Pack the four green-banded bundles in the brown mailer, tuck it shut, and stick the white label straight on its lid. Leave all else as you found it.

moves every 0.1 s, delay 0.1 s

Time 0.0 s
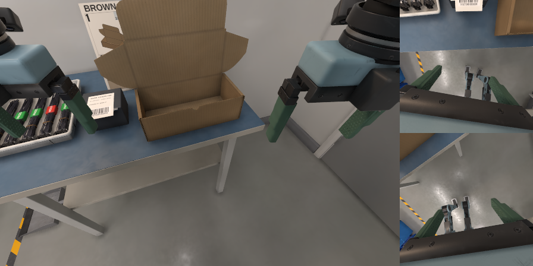C548 R543548292500600500600500508110e617512278 L439553297500600499600500507110e376513256

hold
R500498500e499504503 L500498500e500502502
R500492499e497510509 L500492500e500506505
R499485499e495510511 L500485500e501504507
R499479500e493506511 L500479499e502501507
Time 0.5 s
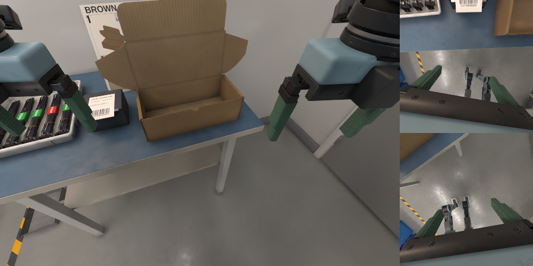C548 R543547293500600500600500508110e615517282 L439552297500600500600500507110e376517258

R500479500e493501509 L500478499e503497506
R500480500e494497506 L500479500501500500500e503493505
R500479500501500500500e494494505 L500479500e503490504
R500479500e495492504 L500480500e503488503
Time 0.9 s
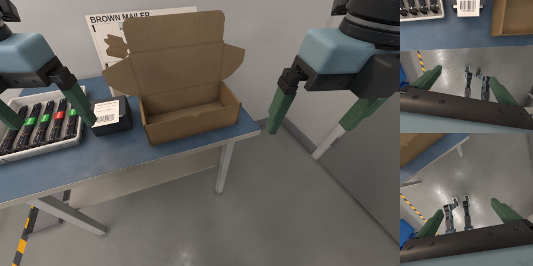C548 R543546295499600501600500508110e612525287 L439550299500600501600500507110e377523262

R500479500e495489502 L500479500e503487503
R500478500e496485500 L500478500e503486503
R500478500e498481498 L500478500e504486503
R500478500e499479497 L500478500e504487503
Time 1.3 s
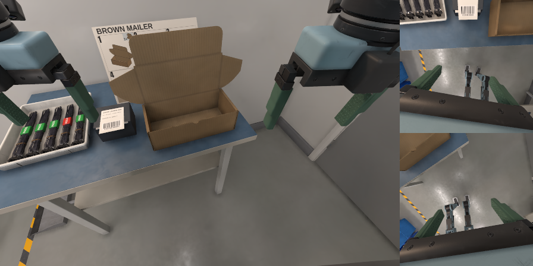C548 R543546297500600501600500508110e611529290 L439551302500600500600500507110e378528266

R500479500e500479497 L500479500e504487502
R500481500e500480497 L500481500e504488502
R500485500499500500500e501482496 L500485501e503487500
R500491501e501487497 L500492501499500500500e501489498
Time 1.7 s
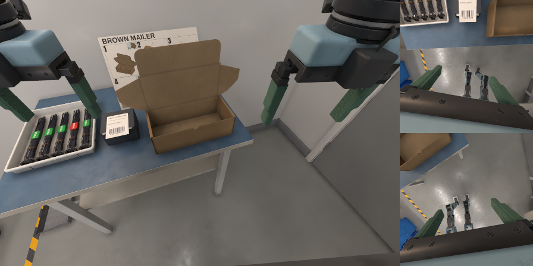C548 R543547301500600501600500508110e610529292 L439552305500600500600500507110e380532270

R500498501
hold
L500501500
R500498500
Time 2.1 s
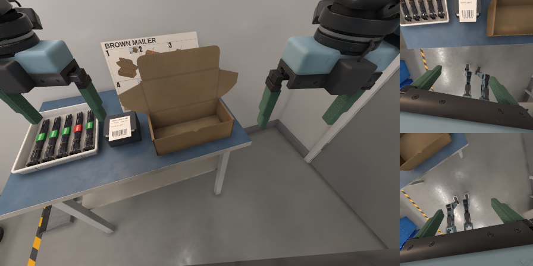C548 R543550302500600500600500508110e610531292 L439555306500600499600500507110e380533270

hold
B502500501
B510498508
B522494518
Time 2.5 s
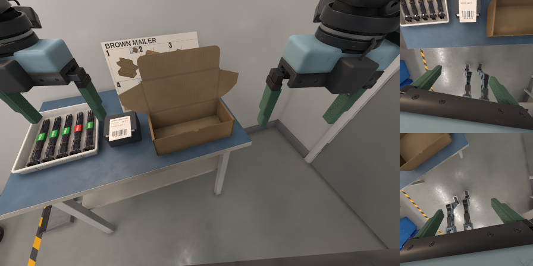C548 R543550302500600501600500508110e610531292 L439554307500600500600500507110e380533271

B536491529
B547489537
B555487543
B557487546
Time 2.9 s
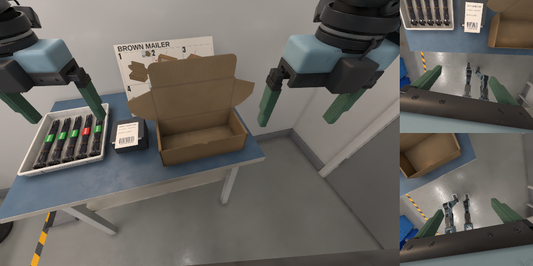C548 R543550302500600501600500508110e610531292 L439554306500600500600500507110e379533271

B556488545
B551489540
B542490534
B530493525
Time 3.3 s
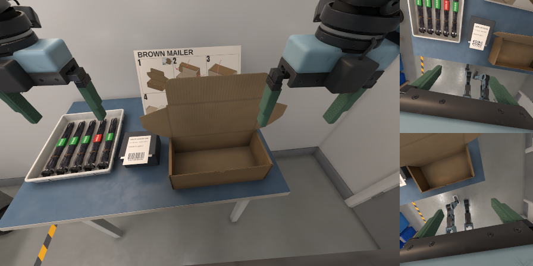C548 R543550302500600500600500508110e610531291 L439555306500600499600500507110e380533269

B516496514
L499498496
hold
hold
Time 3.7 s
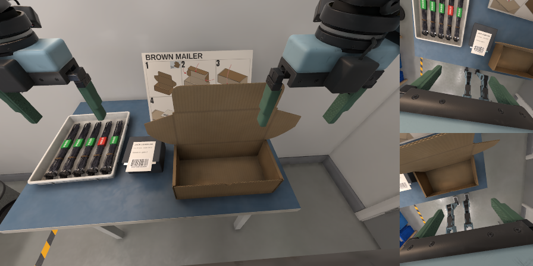C548 R543550302500600500600500508110e610531292 L439554307500600500600500507110e380533271

hold
hold
hold
hold
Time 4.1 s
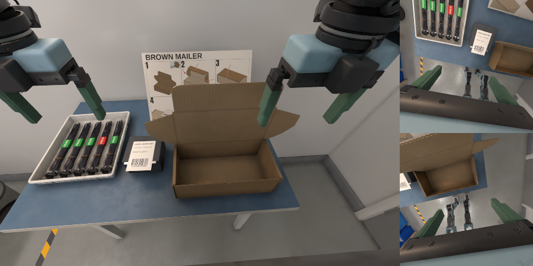C548 R543550302500600500600500508110e610531292 L439554306500600500600500507110e380533270

R503500494500508500487e507490493 L494517512500500500478e495500495
R506500490500516500473e514481486 L488535525500499500460e492496491
R507499489500518500500e516476482 L486542530500499500466e493497492
R506498488500518500475e514476482 L485540530501499500460e497505498
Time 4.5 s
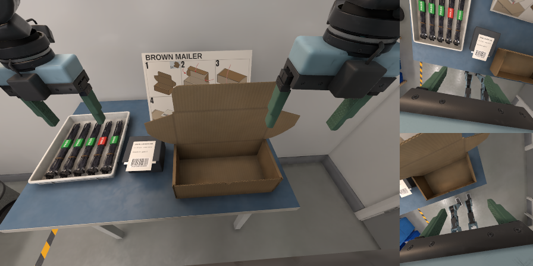C548 R544550299500600500600500492087e613527289 L435564313500600499600500508079e378532268

R507498488500519500500e513478481 L485540530501499500472e500513501
R507499488500519500487e512485484 L485541531500499500479
R507498489500518500500e511491487 L486539532501499500500
R508498489500518500486 L486539532501499500500
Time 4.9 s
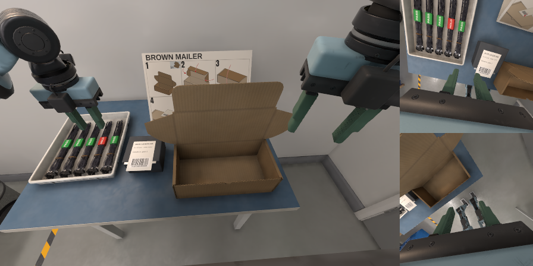C548 R547549294500600501593500464057e619518282 L429582327500600499600500510036e378537269

R508497489500519500500 L484538532
R508496489500519500493 L484537533501499500500
R509495490500518500500 L483536534
R509495490499518500500 L484535534501499500500
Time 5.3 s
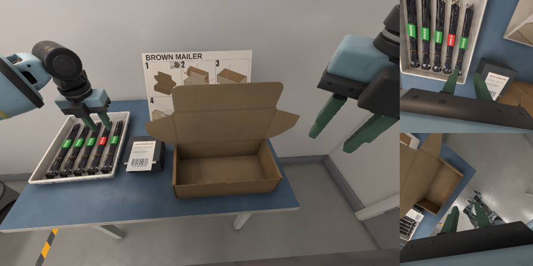C548 R551547289500600501577501437036e624516276 L421601342500600500599500511036e383546275

R509495490499518500500 L486530529
R509495490500518500500e508495487 L489524522
R509494491500518500500 L494513512
R509494490500518500500 L498504504
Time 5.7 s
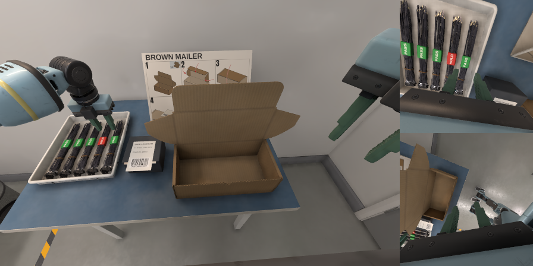C548 R555545284500600500557500418036e627514271 L416611352500600500599500512036e389550279

R509494490500519500500
R509494491500519500500
R509494492500518500500
R509494491500518500500
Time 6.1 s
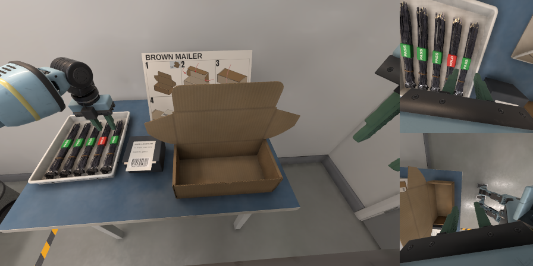C548 R559543281500600501534501406036e630514267 L415611352500600500599500512036e389551279

R509494491500518500500
R509494491499517500500e506497488
R505496495499511500500
hold
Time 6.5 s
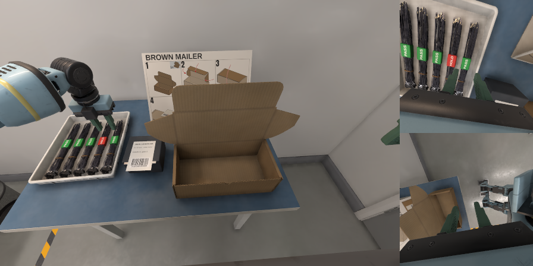C548 R563540277500600500509500400036e633514263 L415611352500600500599500512036e389551279

R500501500
R500500500
L500501500
L498511499
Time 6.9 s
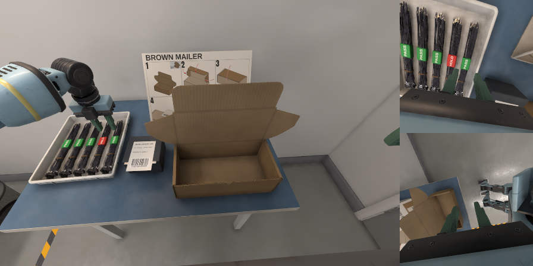C548 R563541277500600500508500400036e633513262 L415612352500600500599500512036e389551279

L496523498
L497527498e500509499
L499524500
L500516501
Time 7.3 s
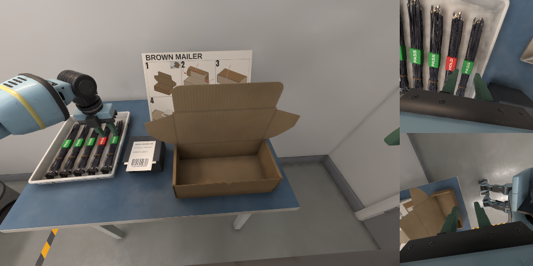C548 R563540277500600500508500400036e633513262 L415621351500600500599500512036e390554279

L500511500
L501507500
L502504500
L501505500
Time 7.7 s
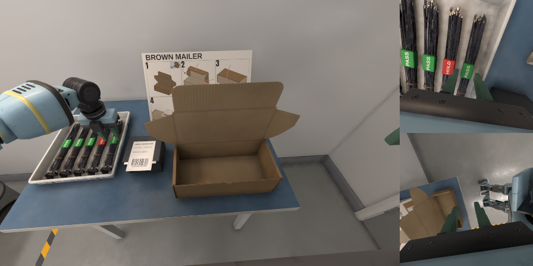C548 R563540277500600500508500400036e633513262 L415625351500600500599500512036e391556279

L500507500
L500509500
L500510500
L500507500
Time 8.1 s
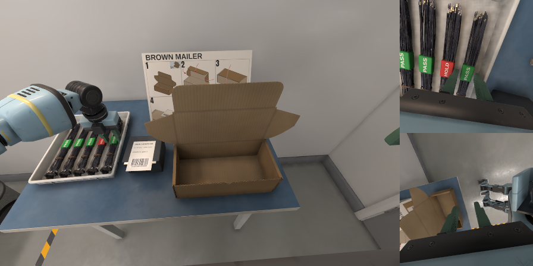C548 R563540277500600500508500400036e633513262 L415629351500600500599500512036e391558279

L500503500
hold
hold
L500500500500499500464
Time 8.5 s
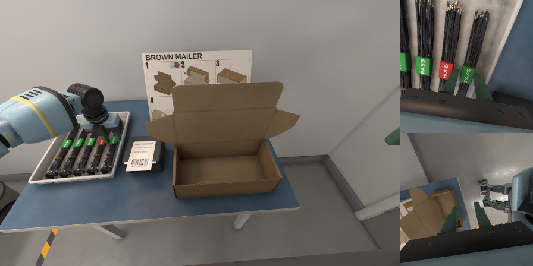C548 R563540277500600500508500400036e633513262 L415630351500600500599500512036e391559279

hold
hold
hold
L500499500
L500493500
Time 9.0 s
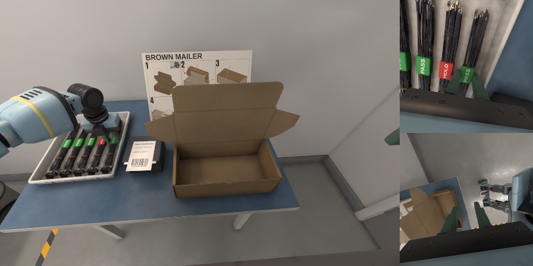C548 R563540277500600500508500400036e633513262 L415630351500600500599500513026e391559279

L501485499500501500500
L501472495500502500500
L501463487500504501500e484480491
L502467472501509501500e474481482
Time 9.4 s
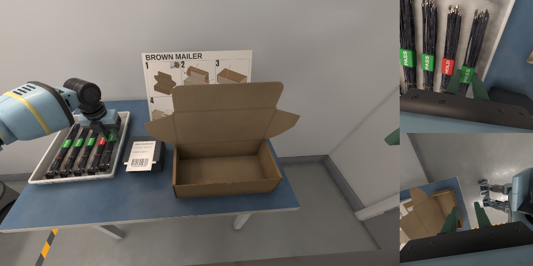C548 R563540277500600500508500400036e633513262 L415621350500600501599500510026e387553277

L505478458501514502500e469487474
L509484452501516502500
L513484453501516502500
L517485454501516502500
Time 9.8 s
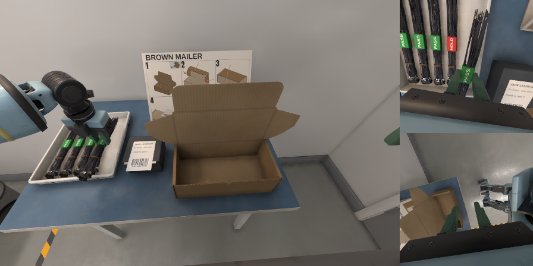C548 R563540277500600500508500400036e633513262 L418611332497600504599503490026e375549266

L521486455501516502500
L525486458501516502500e492492490
L530486460501516502500
L535487464501517502500
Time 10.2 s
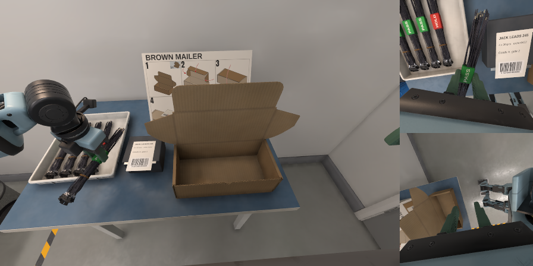C548 R563540277500600500508500400036e633513262 L428604313495600507594507466026e371546261

L540489469501517502500
L544489476501516502500
L547491481501516502500e527494531
L550493488501516502500e534493535
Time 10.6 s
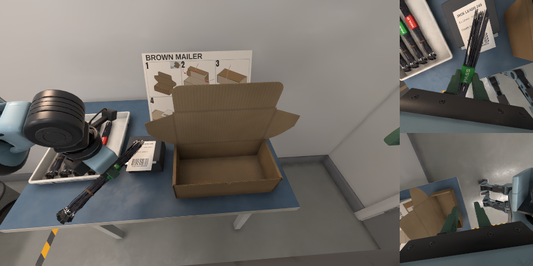C548 R563540277500600500508500400036e633513262 L446599301494599511582511444026e379544270

L551493494501516502500
L552494499501516502500
L552497504502516502500
L551498509502516502500
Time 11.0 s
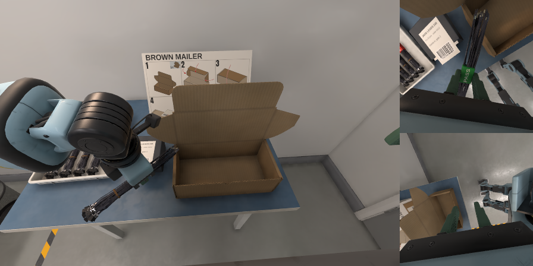C548 R563540277500600500508500400036e633513262 L469596299494599514565515426026e398543286

L551499512502515502500e547495522
L550500516502515501500e548495518
L549501518502516501500e547498514
L548503520502516502500e544500510
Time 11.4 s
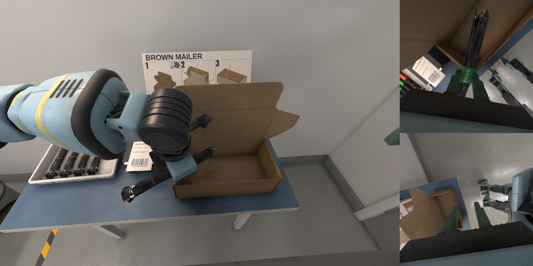C548 R563540277500600500508500400036e633513262 L488596304494598518548518414026e414541293

L547502524502516502500e544499507
L546504525502516502500e542500504
L544506526502516501500e541502502
L539508526502515501500
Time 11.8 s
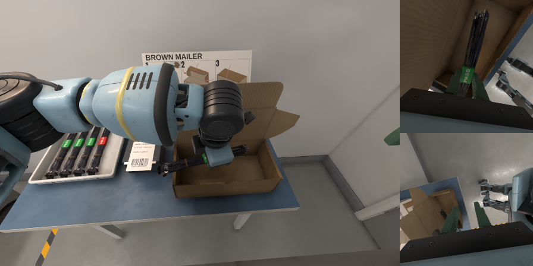C548 R563541277500600500508500400036e633513262 L512598315496598522522522405026e439542297

L531510522502512501500
L517505513502507500500
L505502505
L499500501500500500500
